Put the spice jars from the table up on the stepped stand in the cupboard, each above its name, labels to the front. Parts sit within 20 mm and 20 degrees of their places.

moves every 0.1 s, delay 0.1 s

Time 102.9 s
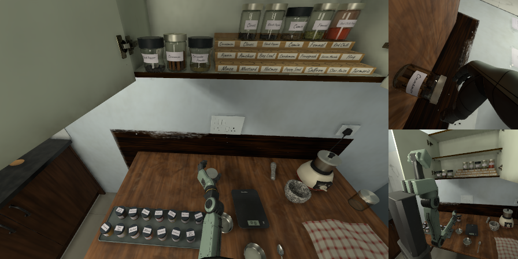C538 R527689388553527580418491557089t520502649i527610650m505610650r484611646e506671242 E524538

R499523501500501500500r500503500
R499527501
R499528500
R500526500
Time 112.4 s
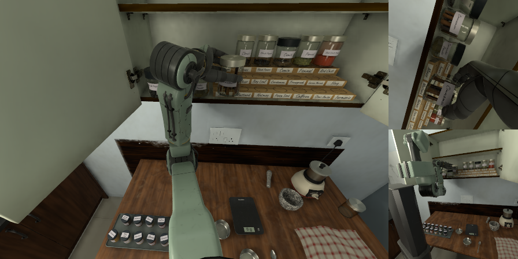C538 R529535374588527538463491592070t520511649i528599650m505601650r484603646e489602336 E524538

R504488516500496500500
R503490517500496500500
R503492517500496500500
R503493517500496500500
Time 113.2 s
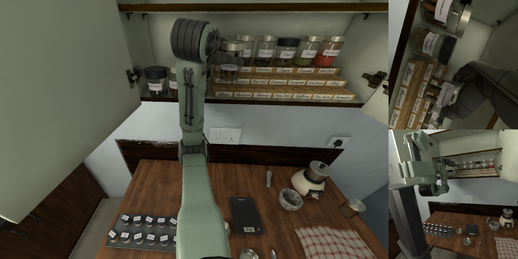C538 R531527389583528548452491587070t520511649i528599650m505601650r484603646e499595340 E524538

R501496517500496500500
R501496517501496500500
R500497516501496500500
R499497516500496500500
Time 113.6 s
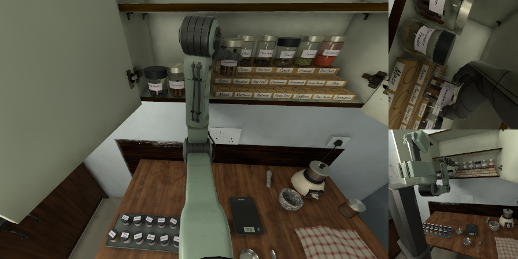C538 R532526398580527553447491585070t520511649i528599650m505601650r484603646e503594340 E524538

R500496517500496500500
R500496517501497499500
R500496517501497499500
R499496517501497500500
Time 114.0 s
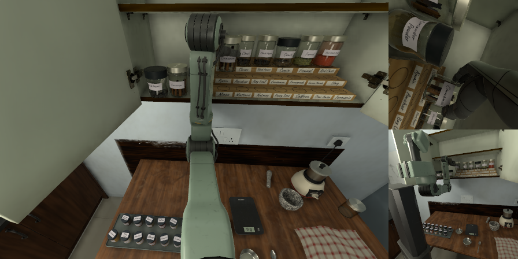C538 R531524406578527557443491582070t520511649i528599650m505601650r484603646e505592340 E524538

R500496517501497500500
R500497517501497499500
R500496517501497499500
R500496517500497500500
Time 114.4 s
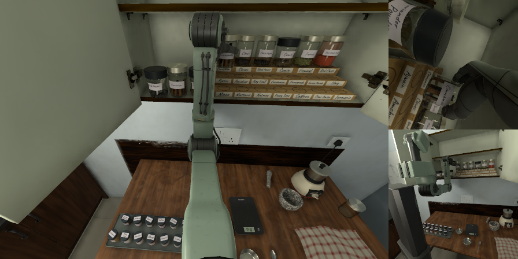C538 R531523414576526560440491579070t520511649i528599650m505601650r484603646e507591341 E524538

R500497517500497500500
R501497517501498500500
R501498517501498500500
R501499516501498499500
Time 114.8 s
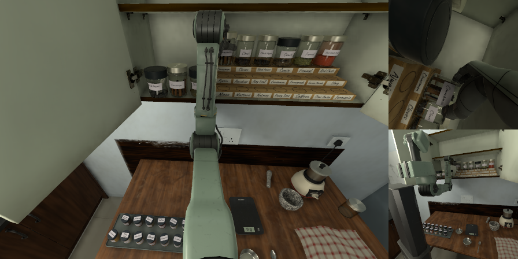C538 R531522422573526563437491577070t520511649i528599650m505601650r484603646e509588341 E524538

R501499517501498499500
R502499517500498500500
R502501516500498501500
R502503514499498501500
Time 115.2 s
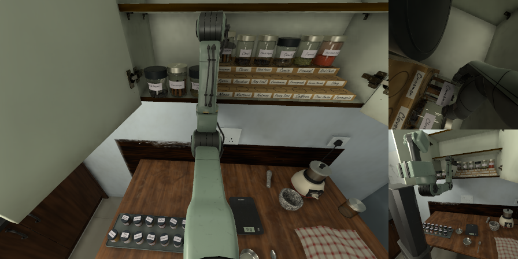C538 R532522430572526565435491576070t520511649i528599650m505601650r484603646e510586341 E524538

R502505511
R502506507
R501507503500500500500
R500505500
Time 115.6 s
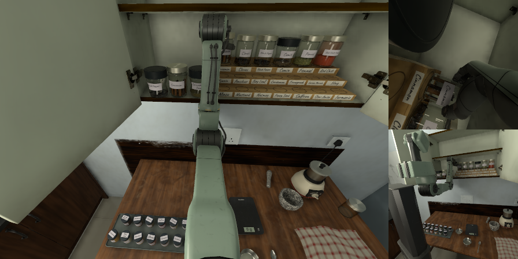C538 R532524435571527565434491575070t520511649i528599650m505601650r484603646e511585341 E524538

hold
hold
Rt500524498i499488499m501492499r500497500
Rt500509500i500495500m500497500r500499500
Rt500499500i500501500m500501500r500501500
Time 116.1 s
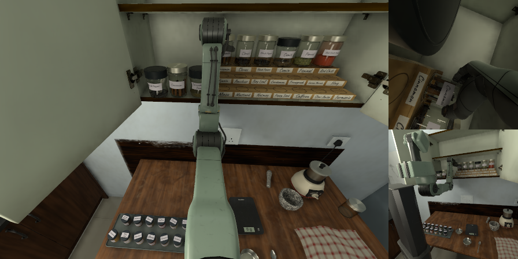C538 R533526435571527565434491575070t520511649i527599650m505601650r484603646e511587341 E524538

hold
Ri500501500m500501500r500501500
Rt499500500i500501500m500501500r500501500
R500500500t500498500i500503500m500503500r500503500
Rt499494500i500507500m500507500r500507500
Rt500492500i500509500m500509500r500510500
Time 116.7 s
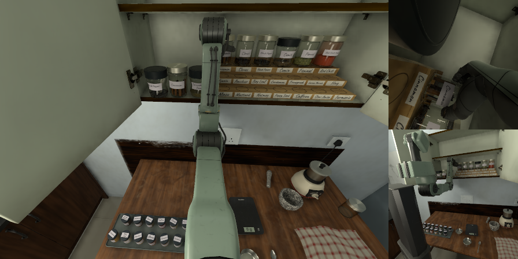C538 R533526435571527565434491575076t520508649i528602650m505604650r484605646e511587341 E524538

Rt500495500m500506500r500506500
Rt500498500m500501500r500502500
Rr500498500
Rr500497500
hold
